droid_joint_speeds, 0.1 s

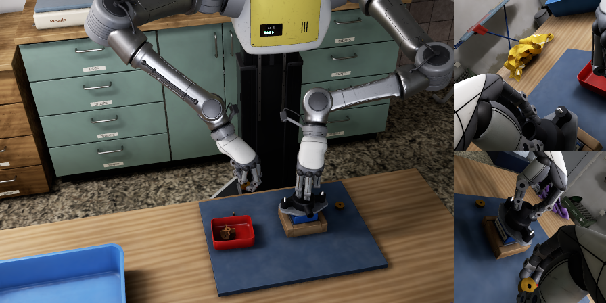R joints 85 66 -109 114 -133 25 -125, 533 -194 125, 0 0 -100, 78 63 0, 17, tips 16 33 133, 26 64 135, 7 68 135, -11 47 60. L joints 67 31 -86 109 29 -72 86, 603 -49 136, 0 0 -100, -95 31 0, 18, tips 16 -33 133, 27 -67 135, 6 -68 135, -12 -47 60. Torso joints 741. Base. Camera 1642 -366 1061, -80 9 -59, 13 99 -3

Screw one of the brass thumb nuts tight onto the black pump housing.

[0.00, -0.01, -0.01, -0.01, 0.01, -0.01, -0.01, 0.99, 0.000, 0.000, 0.000, 0.000, 0.000, 0.000, 0.000, 0.000, 0.000, 0.000, 0.000, 0.000, -0.01, -0.01, -0.01, -0.02, -0.01, 0.01, 0.00, 0.97, 0.000, 0.000, 0.000, 0.000, 0.000, 0.000, 0.000, 0.000, 0.000, 0.000, 0.000, 0.000, 0.000, 0.000, 0.000, 0.00]
